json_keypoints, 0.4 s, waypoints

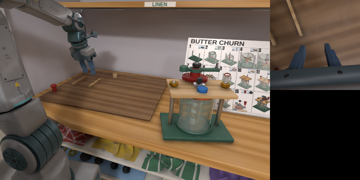R 493 29 118, 24 -10 -97, -38 -93 1, 41. Base. Camera -259 -333 390, 89 17 -42, 19 -98 0
{"arm": {"points": [465.0, 40.9, 233.9, 504.9, 56.8, 117.8, 481.7, 0.3, 118.1]}, "base": [0.0, 0.0, 0.000]}

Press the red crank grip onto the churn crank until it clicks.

{"arm": {"points": [431.7, 175.4, 200.2, 469.3, 207.6, 86.7, 472.5, 146.7, 86.9]}, "base": [0.0, 0.1, 0.000]}
